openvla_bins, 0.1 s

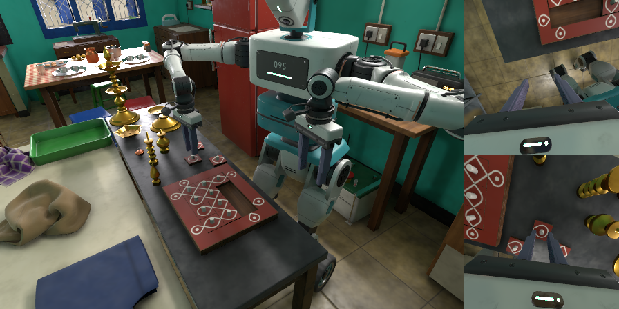R -158 -20 1111, 5 84 54, -64 -39 66, 30. L 224 50 799, 5 84 55, -45 -47 76, 70. Base. Camera 634, -5 -84 -55

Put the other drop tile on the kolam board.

128 132 130 128 128 128 60 128 128 128 128 128 128 139 128 128 128
